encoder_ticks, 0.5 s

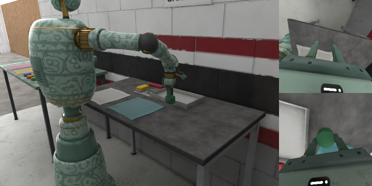R joints 93 71 -117 94 -113 73 67, 421 -451 86, 1 0 -100, -89 -46 -1, 57. L joints 78 73 -93 131 -135 95 122, 334 301 142, 1 0 -100, 100 0 1, 44. Torso joints 387. Base. Camera -530 -1257 546, 62 71 -33, 74 -67 -4
3109,2856,721,3121,761,2874,2805,57,2940,2874,991,3536,510,3124,3434,44,387,0,0,2048

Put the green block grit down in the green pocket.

3116,2673,735,3102,760,2903,2989,53,2943,2875,992,3538,512,3127,3432,44,385,0,0,2048
